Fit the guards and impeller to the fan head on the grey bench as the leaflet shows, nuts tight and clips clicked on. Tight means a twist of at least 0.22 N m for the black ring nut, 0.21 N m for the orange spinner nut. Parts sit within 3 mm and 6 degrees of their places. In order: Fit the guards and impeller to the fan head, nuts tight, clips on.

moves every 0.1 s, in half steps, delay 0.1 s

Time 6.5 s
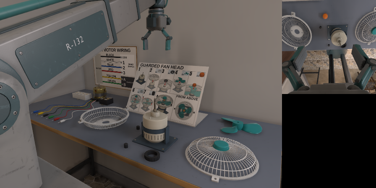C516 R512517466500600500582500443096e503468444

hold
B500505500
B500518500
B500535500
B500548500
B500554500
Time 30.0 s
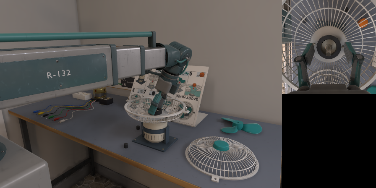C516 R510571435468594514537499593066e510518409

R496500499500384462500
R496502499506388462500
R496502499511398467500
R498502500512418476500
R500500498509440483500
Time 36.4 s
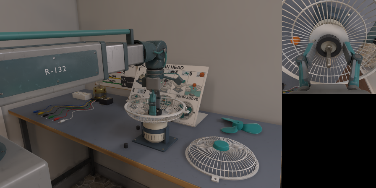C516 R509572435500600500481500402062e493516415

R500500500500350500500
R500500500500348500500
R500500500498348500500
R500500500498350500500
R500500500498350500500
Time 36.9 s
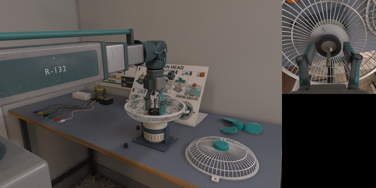C516 R509572435500600500568500427062e493516415

R500500500500350500500
R500500500500350500500
R500500500500350500500
R500500500500350500500
R500500500500350500500
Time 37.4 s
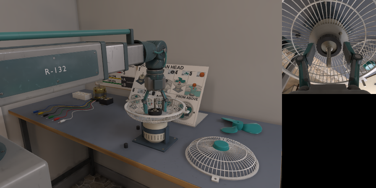C516 R509572435500600500595500533062e493516415

R500500500500350500500
R500500500500350500500
R500500500500348500500
R500500500500348500500
R500500500500350500500
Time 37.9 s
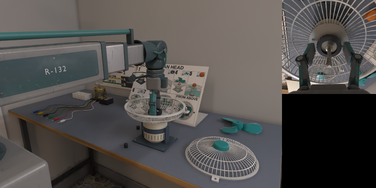C516 R509572435500600500519500598062e493516415

R500500500500358500500
R500500500500396500500
hold
hold
R500500500500494500478
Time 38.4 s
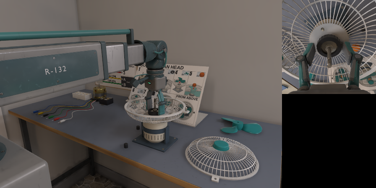C516 R509572435500600500438500579062e493516415

hold
hold
hold
hold
hold
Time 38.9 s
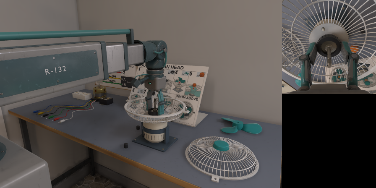C516 R509572435500600500436500577053e493516415

hold
hold
R502500500498546500500
R502500500498594500500
R500500500500632500500
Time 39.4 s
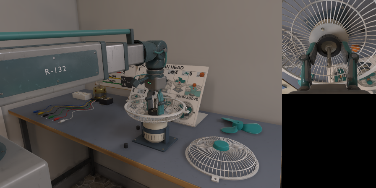C516 R509572435500600500445500583052e493516415

R500500500500646500500
R500500500500650500500
R502500500498650500500
R502500500498650500500
R502500500500650500500
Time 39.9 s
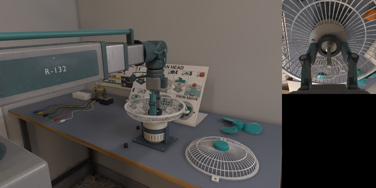C516 R509572435500600500541500591052e493516415

R502500500500650500500
R500500500500652500500
R500500500500652500500
R500500500500652500500
R500500500500650500500
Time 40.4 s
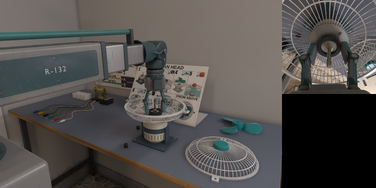C516 R509572435500600500598500521052e493516415

R502500500500650500500
R502500500500650500500
R500500500500650500500
R500500500500650500500
R500500500500650500500
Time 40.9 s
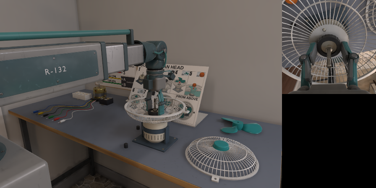C516 R509572435500600500559500419052e493516415

R500500500500650500500
R500500500500652500500
R500500500500652500500
R500500500500652500500
R500500500500650500500
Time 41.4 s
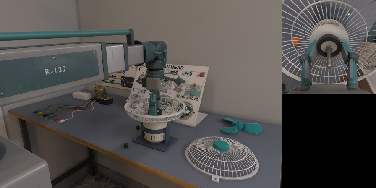C516 R509572435500600500459500409052e493516415

R500500500500650500500
R500500500500650498500
R500500500500650498500
R500500500500650498500
R500500500500644500510
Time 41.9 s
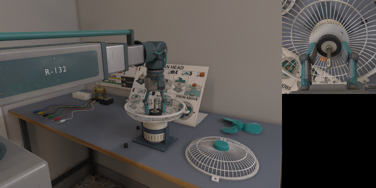C516 R509572435500600500402500479052e493516415

R500500500500604500509
R500500500500560498500
hold
R500500500500498498500
R500500500500454500500
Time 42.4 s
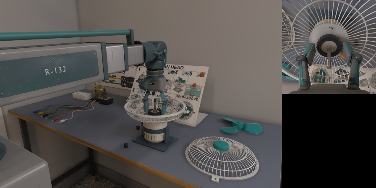C516 R509572435500600500411500545062e493516415

R500500500500408500500
R500500500500372500500
R500500500500356500500
R500500500500350500500
R500500500498350500500
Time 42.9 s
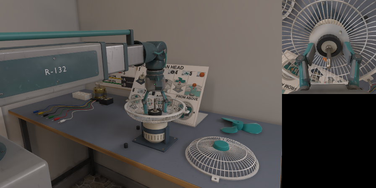C516 R509572435500600500401500488062e493516415

R500500500498350500500
R500500500498350500500
R500500500500350502500
R500500500500350502500
R500500500500350500500
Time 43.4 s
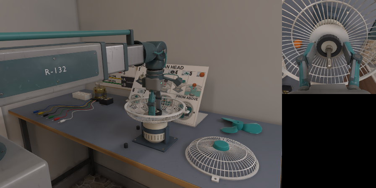C516 R509572435500600500471500404062e493516415

R500500500500350500500
R500500500500348500500
R500500500500348500500
R500500500500350500500
R500500500500350500500
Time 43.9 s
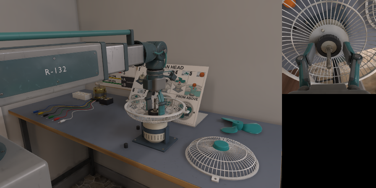C516 R509572435500600500569500427062e493516415

R500500500500350500500
R500500500500350500500
R500500500500350500500
R500500500500350500500
R500500500500350500500
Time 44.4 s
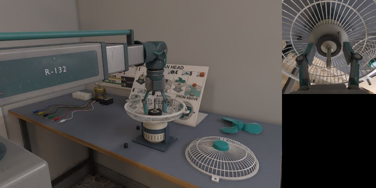C516 R509572435500600500597500523062e493516415

R500500500500350500500
R500500500500350500500
R500500500500348500500
R500500500500348500500
R500500500500350500500
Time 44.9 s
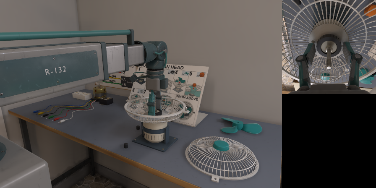C516 R509572435500600500529500596062e494516415

R500500500500350500500
R500500500500358500500
R500500500500396500500
R500500500500442500500
hold
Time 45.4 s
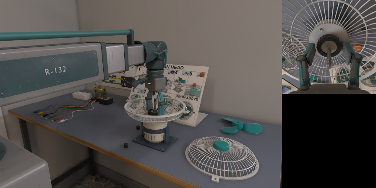C516 R509572435500600500441500580062e494516415

R500500500500494500478
hold
hold
hold
hold
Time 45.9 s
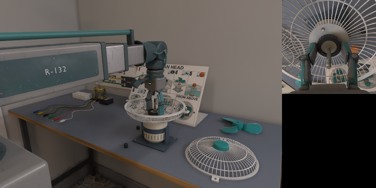C516 R509572435500600500436500577053e493516415

hold
hold
hold
R500502500500546500500
R500502500500594498500
R500502500500632498500
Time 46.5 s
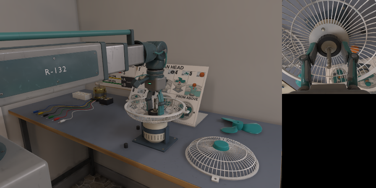C516 R509572435500600500439500579052e494516415

R500502500500646500500
R500502500500648500500
R500502500500650500500
R500502500500650500500
R500502500500650500500
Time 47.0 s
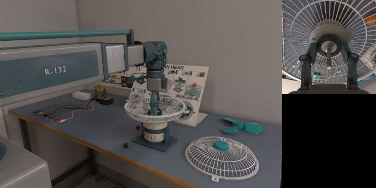C516 R509572435500600500531500595052e493516415

R500502500500650500500
R500502500500652500500
R500502500500652500500
R500502500500652500500
R500502500500650500500
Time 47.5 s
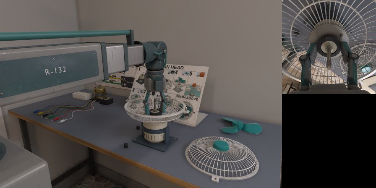C516 R509573435500600500598500521052e493516415

R500502500500650500500
R502502500500650500500
R502502500500650500500
R502502500500650500500
R500502500500650500500
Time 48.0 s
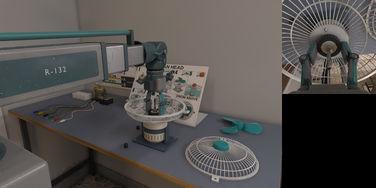C516 R509573435500600500567500426052e493516415

R500502500500652500500
R500502500500652500500
R502502500500652500500
R502502500500650500500
R502502500500650500500
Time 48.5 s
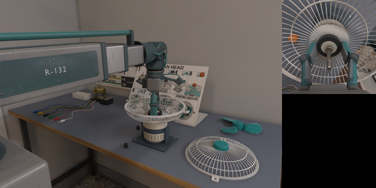C516 R509573435500600500479500402052e493516415

R502502500500650500500
R500502500500650500500
R500502500500650500500
R500502500500650500500
R500502500500644500510
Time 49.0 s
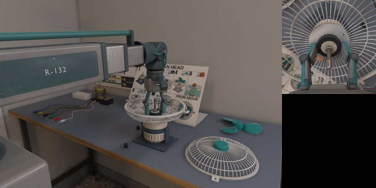C516 R509573435500600500402500479052e493517415

R500502500500604500509
R500502500500560500500
hold
hold
hold
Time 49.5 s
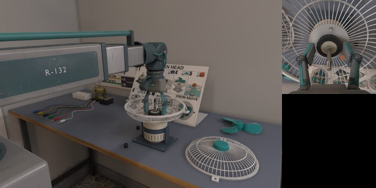C516 R509573435500600500410500544061e493517415

R500498500500492500500
R500498500500456500500
R500500500500414500500
R500500500500380500500
R500500500500366500500
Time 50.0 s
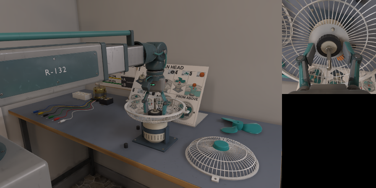C516 R509573435500600500404500528061e493517415

R500500500500362500500
R500500500500362500500
R500500500500360500500
R500500500500360500500
R500500500500360500500
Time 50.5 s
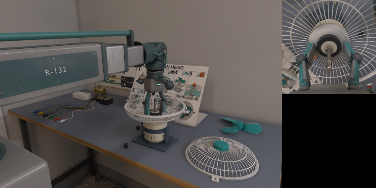C516 R509573435500600500421500438061e493517415

R500500500500362500500
R500500500500362500500
R500500500500360500500
R500500500500360500500
R500500500498368500500
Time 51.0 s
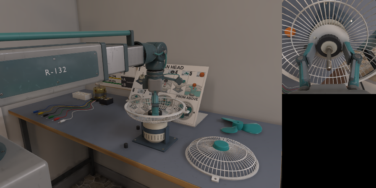C516 R509573435500600500506500400061e493517415

R500500500498404500500
R500500500500446500500
hold
R500500500500494500478
hold
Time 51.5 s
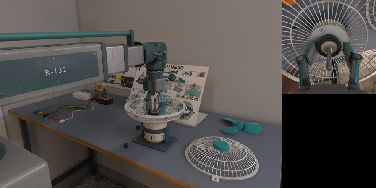C516 R509573435500600500563500422061e493517415

hold
hold
hold
hold
hold
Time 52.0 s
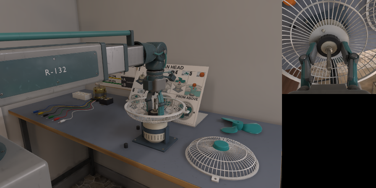C516 R509573435500600500564500423053e493517415

hold
R500500500500548500500
R500500500500594500500
R500502500500632500500
R500502500500644500500
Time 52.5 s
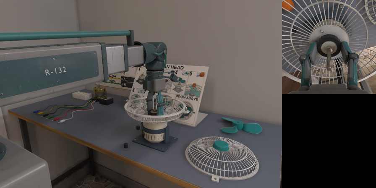C516 R509573435500600500555500417052e493517415

R500502500500648500500
R500502500500642500500
R500502500500622498500
R500500500500594498500
R500500500500568498500
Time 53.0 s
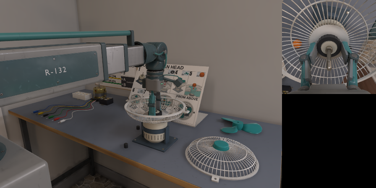C516 R509573435500600500454500411052e494517415

R500500500500552500500
R500500500500542500500
R500500500500540500500
R500500500500538500500
R500500500500538500500
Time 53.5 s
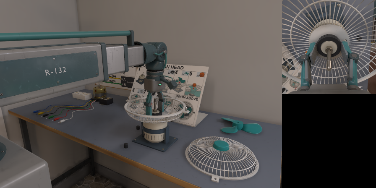C516 R509573435500600500425500434052e493517415

R500500500500536500500
R500500500500536500500
R500500500500536500500
R500500500500538500500
R500500500500540500500
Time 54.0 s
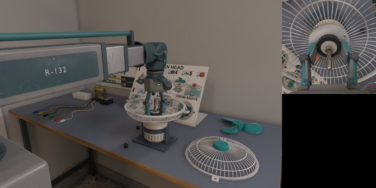C516 R509573435500600500409500458052e494517415

R500500500500498500500
hold
R500500500500482500500
hold
hold
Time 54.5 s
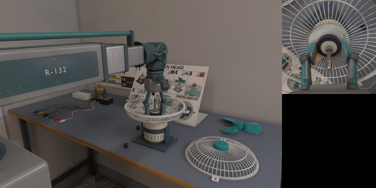C516 R509573435500600500407500463052e494517415

R500500500500502500500
R500500500500506500500
R500500500500508500500
hold
hold
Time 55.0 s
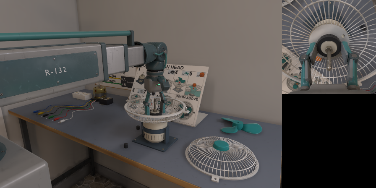C516 R509573435500600500407500464052e494517415

hold
R500500500500502500511
hold
hold
hold
hold
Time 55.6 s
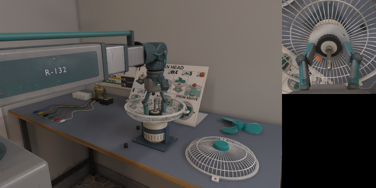C516 R509573435500600500406500465061e494517415

hold
R500476500
R502448500500496500494
R514410504500474500500
R531386509500446500500
R568386519500416500500
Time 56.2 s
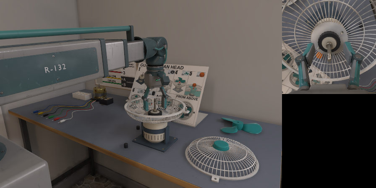C516 R509567435500600500407500462063e494511416

R601404526500394500500
R626436533500382500500
R638462534500376500500
R638480534500374500500
R634488534500374500500
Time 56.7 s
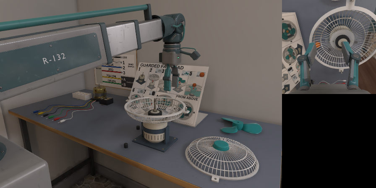C516 R528549440500600500453500412057e511496422

R630492533500374500500
R626496533500374498500
R624500532500374498500
R622506532500374498500
R621516532500374500500
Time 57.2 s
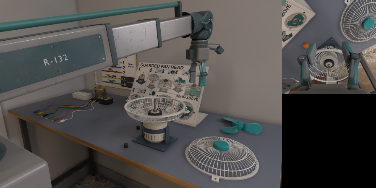C516 R554547447500600500538500407057e536494430

R619524531500374500500
R617538529500374500500
R615552529500372498500
R609572528500372498500
R603590527500374498500
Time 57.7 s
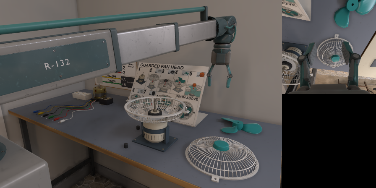C516 R578553453500600500595500470057e560499437

R595608525500374500500
R590622523500376500500
R580630521500386500500
R570626517500402500500
R549606512500432498500
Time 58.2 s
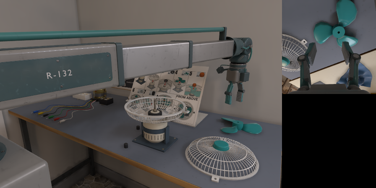C516 R596571458500600500588501547057e578517443

R529580507500460498500
R512546502
R504520501
hold
hold
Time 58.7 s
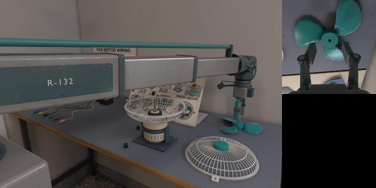C516 R604590460500600500564500577057e584531445

hold
R500518502
R500534502
R500542502
R500540502
hold
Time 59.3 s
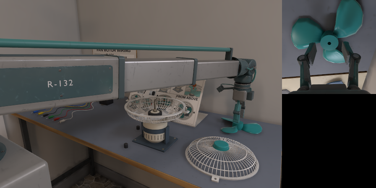C516 R604594460500600500564500577057e584535445

R500512500
hold
R500502500502500500460
R500500500502500500460
R500500500500500500460
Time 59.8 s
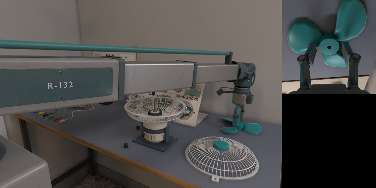C516 R604597460500600500564500577057e584538445

R500500500500500500460
R500500500500500500460
R500500500500500500490
R500500500500500500490
R500500500500500500490
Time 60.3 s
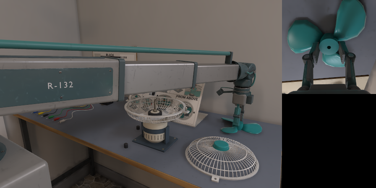C516 R604597460500600500564500577043e584538445

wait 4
R500476500
R496446499
R483404495500498500500
R463374490
R430364481
